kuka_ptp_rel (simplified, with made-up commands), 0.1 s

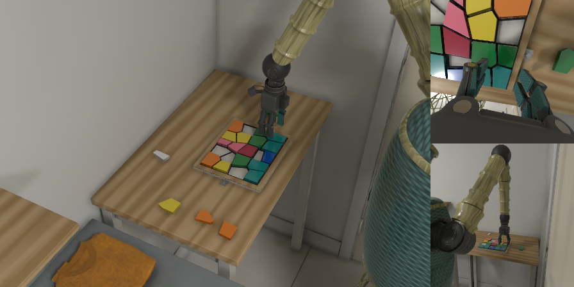R joints 144 8 2 122 -19 -23 14, 616 -250 63, 0 1 -100, 0 -100 -1, 63. Torso joints 636. Base. Camera 28 978 1173, 41 -63 -66, -84 -55 -1

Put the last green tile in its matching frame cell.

PTP_REL {A1 -0.65, A2 1.76, A3 -1.27, A4 -1.83, A5 -0.79, A6 -0.94, A7 -0.50}
